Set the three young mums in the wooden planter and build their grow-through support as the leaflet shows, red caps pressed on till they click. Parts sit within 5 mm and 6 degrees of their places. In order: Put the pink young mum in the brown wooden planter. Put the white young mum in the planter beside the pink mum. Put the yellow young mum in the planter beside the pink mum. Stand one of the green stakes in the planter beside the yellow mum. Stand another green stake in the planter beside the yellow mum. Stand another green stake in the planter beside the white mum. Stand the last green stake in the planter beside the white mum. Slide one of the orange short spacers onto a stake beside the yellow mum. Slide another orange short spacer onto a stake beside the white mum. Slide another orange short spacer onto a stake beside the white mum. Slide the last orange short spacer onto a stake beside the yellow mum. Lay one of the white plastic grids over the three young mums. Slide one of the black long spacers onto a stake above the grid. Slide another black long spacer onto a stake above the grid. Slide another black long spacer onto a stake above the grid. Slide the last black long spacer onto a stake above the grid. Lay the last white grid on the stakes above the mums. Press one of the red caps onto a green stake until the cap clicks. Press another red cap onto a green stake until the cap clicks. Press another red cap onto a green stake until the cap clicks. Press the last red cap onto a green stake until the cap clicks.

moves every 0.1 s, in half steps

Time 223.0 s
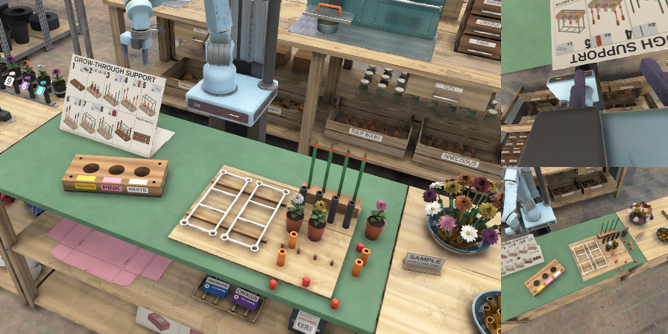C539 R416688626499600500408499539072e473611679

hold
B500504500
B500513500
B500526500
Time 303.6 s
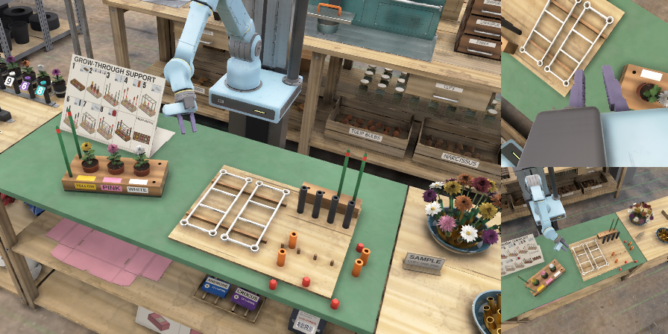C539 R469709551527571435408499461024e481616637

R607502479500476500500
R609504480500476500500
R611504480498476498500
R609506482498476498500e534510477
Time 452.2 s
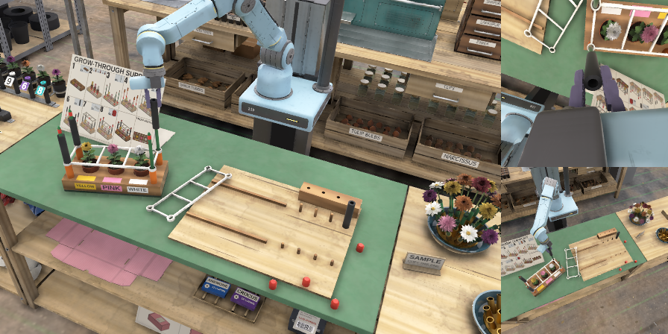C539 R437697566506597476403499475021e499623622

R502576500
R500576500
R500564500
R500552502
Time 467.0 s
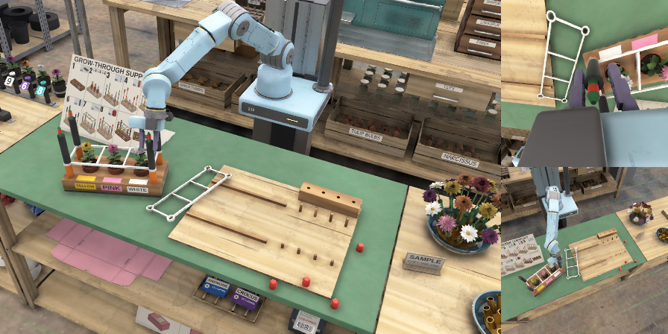C539 R435719540493591460401499514032e495638610

R505490505
R510476510
R510454521500498500500
R511440533500494500488e518456529
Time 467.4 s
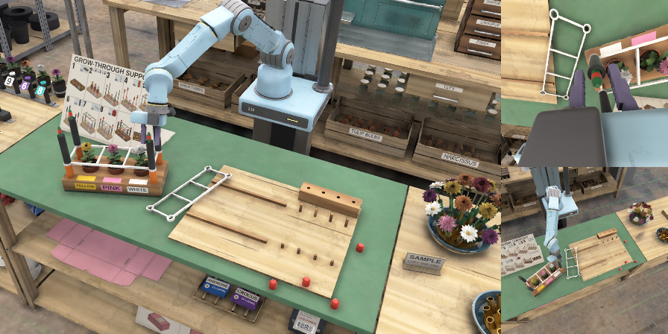C539 R437714542493591459401499513032e496634612

R518438545500486500500
R535450553500478498500
R549472556502470498500
R563492557502466500500
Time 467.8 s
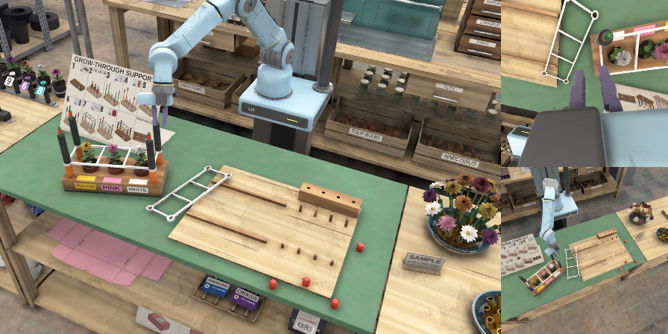C539 R444703553500591459400499498020e500622622

R573514548502464500500
R576532536502464498500
R573548521502464498500
R572558510502462500500
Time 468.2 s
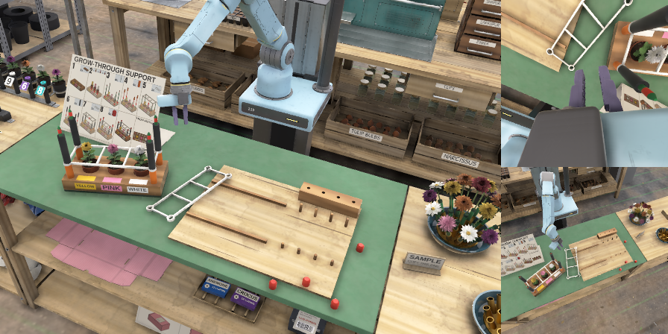C539 R460709561511592462404499471020e502617629

R566566501504464501500
R555572492504464501500
R543576483502464500500e480538461
R530582478502464500500e473550455
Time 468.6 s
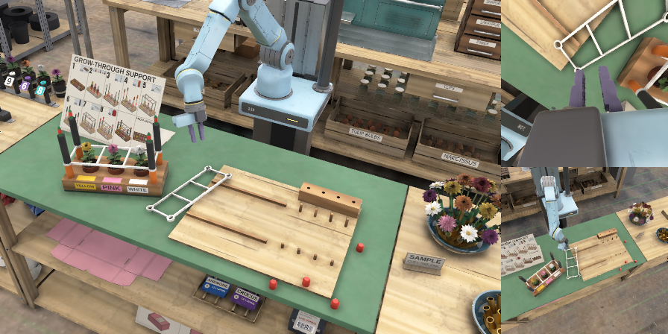C539 R472725560520593468416499446020e499622623

R514584473502466500500e466560453
R503584470500466500500e464570453
R495576470500470500500e467570457
R492568473502476500500
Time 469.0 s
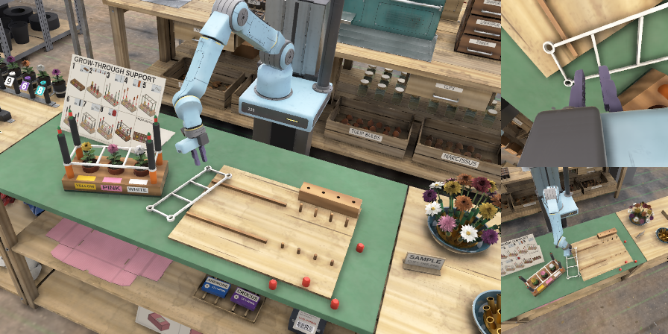C539 R474743553527593476433500426020e492636613

R490552479500488502500
R493534484500496500500
R497514493
R498506498
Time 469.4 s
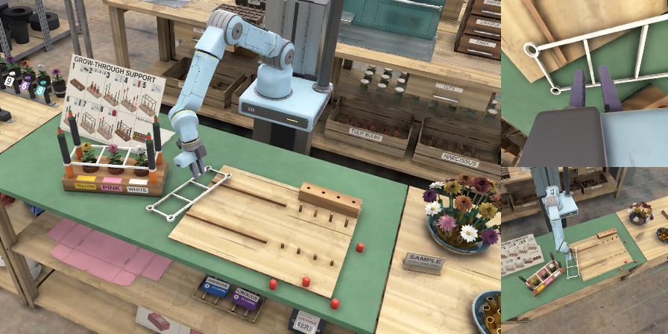C539 R472751550528593478437501422020e489644609

R500500500
hold
hold
R500508502500500502500
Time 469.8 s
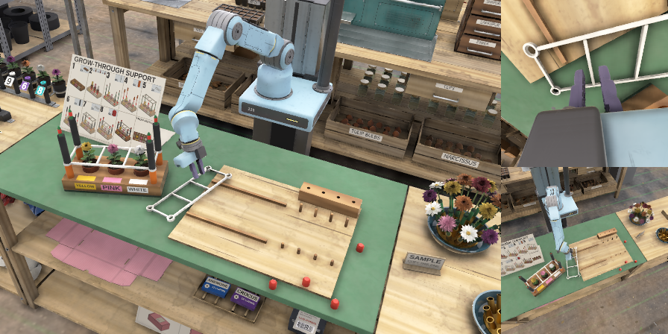C539 R472751550528593478437500422020e489644609

R497520503
R495536505498500502500
R492548506
R493550505
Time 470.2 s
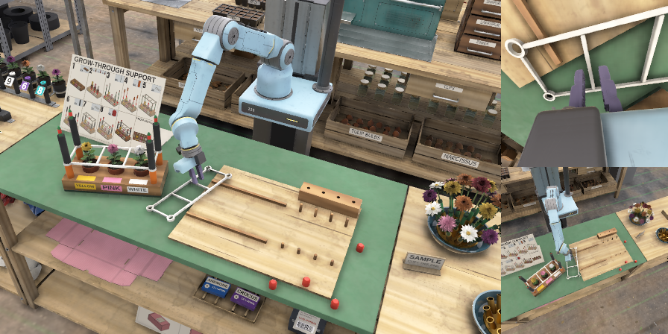C539 R471759551527593477437499422020e486648608

R494544501
R496530499
R498518498
R498506498
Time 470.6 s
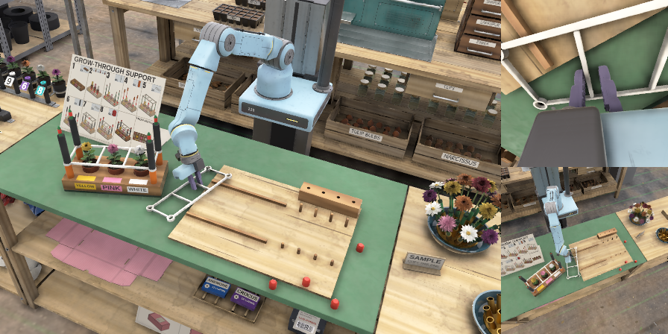C539 R470765551527593477437499422020e483654607

hold
R498500500500500502480
hold
hold
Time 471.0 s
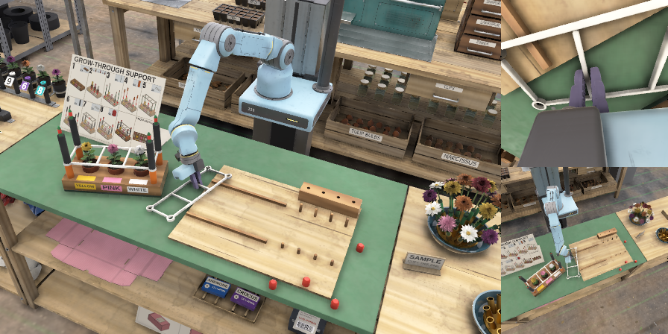C539 R470765551526594477437498422006e483654607

hold
hold
hold
hold
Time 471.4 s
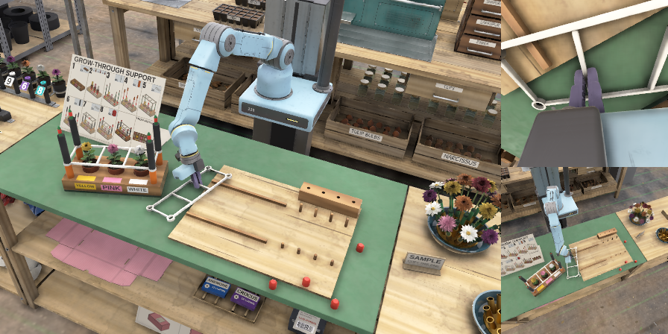C539 R470765551526594477437498422005e484654607

R500494500
R500486500
R500474500
R500466500
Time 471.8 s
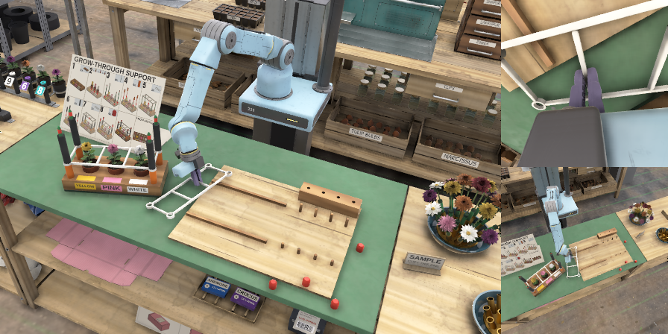C539 R470761551526594476437498422005e484652607

R500470500
R500482500
hold
R500498500
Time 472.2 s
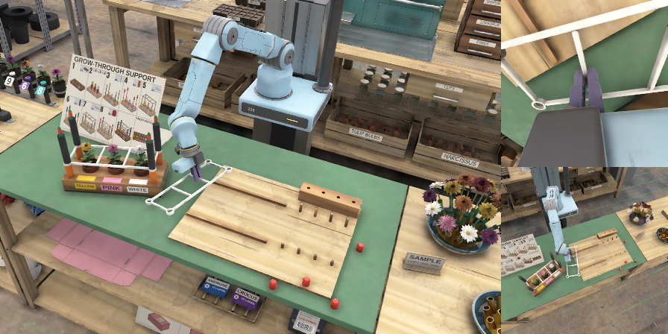C539 R470758551526594477437498422005e485649608

hold
hold
R502488500
R502472500
R504448499e523466507
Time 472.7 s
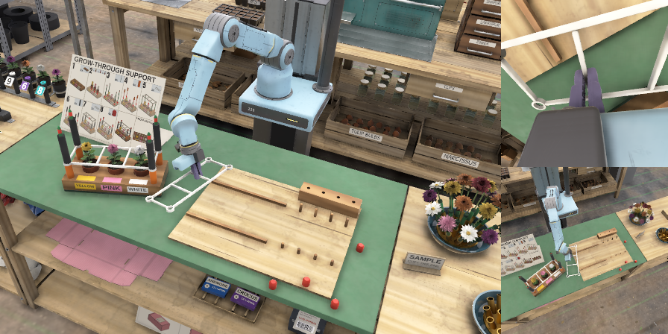C539 R470754551526594477437498422005e486647609

R508428500
R510408500
R510398500
R508394500502504500500
